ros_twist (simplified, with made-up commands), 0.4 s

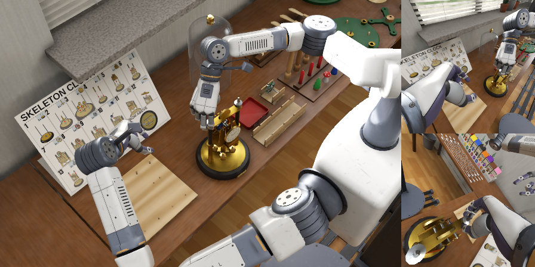R 492 70 258, 0 1 -100, -50 87 1, 18, tips 15 31 124, 24 64 125, 6 64 125, -10 40 63, -21 39 57. L 505 295 363, -25 -52 -82, -91 42 0, 21, tips 16 -22 124, 15 -72 126, 6 -43 74, -10 -40 66, -22 -39 59. Base. Camera -87 645 1322, 43 -40 -81, -70 -71 -2

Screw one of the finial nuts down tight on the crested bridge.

right_twist: {linear: {x: 0.001, y: 0.001, z: 0.000}, angular: {x: 0.00, y: 0.00, z: -1.52}}
right_gripper: {position: 0.004}
right_thumb: {thumb_x: 0.000, thumb_y: 0.000, thumb_z: 0.000}
right_index: {index_x: 0.000, index_y: 0.000, index_z: 0.000}
right_middle: {middle_x: 0.000, middle_y: 0.000, middle_z: 0.000}
right_ring: {ring_x: 0.000, ring_y: 0.000, ring_z: -0.007}
right_little: {little_x: -0.001, little_y: 0.001, little_z: -0.006}
left_twist: {linear: {x: 0.000, y: 0.000, z: 0.000}, angular: {x: 0.00, y: 0.00, z: 0.00}}
left_gripper: {position: 0.021}
left_thumb: {thumb_x: 0.000, thumb_y: 0.000, thumb_z: 0.000}
left_index: {index_x: 0.000, index_y: 0.000, index_z: 0.000}
left_middle: {middle_x: 0.000, middle_y: 0.000, middle_z: 0.000}
left_ring: {ring_x: 0.000, ring_y: 0.000, ring_z: 0.000}
left_little: {little_x: 0.000, little_y: 0.000, little_z: 0.000}
cmd_vel: {linear: {x: 0.000, y: 0.000}, angular: {z: 0.000}}
